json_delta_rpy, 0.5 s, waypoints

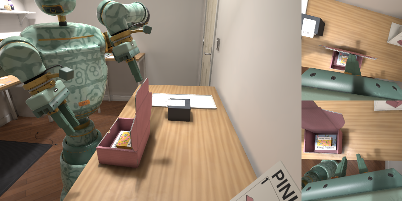R 583 -196 211, 24 30 -92, 78 -62 0, 30. L 574 48 294, 27 20 -94, 62 -78 1, 0. Base. Camera 1058 -317 474, -69 60 -40, 66 75 -3

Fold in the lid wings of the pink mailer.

{"right": {"position": {"x": 0.0, "y": -0.2, "z": 0.0}}, "left": {"position": {"x": 3.0, "y": 2.3, "z": -12.8}, "rotation": {"roll": 0.0, "pitch": 0.1, "yaw": -0.5}}, "base": {"forward": 0.1, "left": 0.0, "turn_left": 0.0}}
